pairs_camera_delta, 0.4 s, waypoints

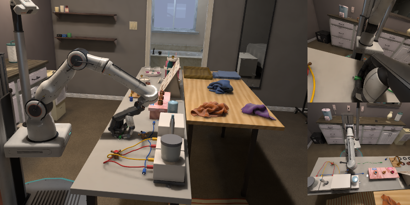R -182 196 1434, -12 99 -1, -97 -11 22, 0, tips 25 50 153, 26 80 155, 9 62 103, -14 57 92, -30 55 83. Base. Camera 672, 4 -94 -34

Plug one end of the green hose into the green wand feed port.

position x=+1 y=-19 z=-7 rotation rx=+0.0 ry=+0.0 rz=+0.1 grip=+1 thumb thumb_x=+1 thumb_y=+16 thumb_z=-6 index index_x=+2 index_y=-14 index_z=-7 middle middle_x=+0 middle_y=-1 middle_z=-7 ring ring_x=+0 ring_y=+0 ring_z=-6 little little_x=+1 little_y=+1 little_z=-6 | base forward=+0 left=+0 turn_left=+0.0
